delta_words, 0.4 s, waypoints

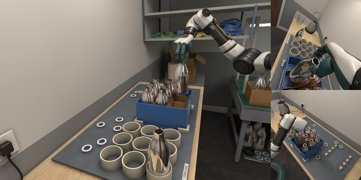R 226 166 809, -16 97 -17, -67 -23 -71, 27, tips 16 24 124, 24 66 125, 6 66 125, -10 43 56, -22 42 51. Base. Camera 1409, -2 36 93, 100 5 0

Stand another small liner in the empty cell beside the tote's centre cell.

R right 4 down 7 away 9 tipaway 0 close 15t501518495i499492498m500491497r500500500l501499501 B500500500
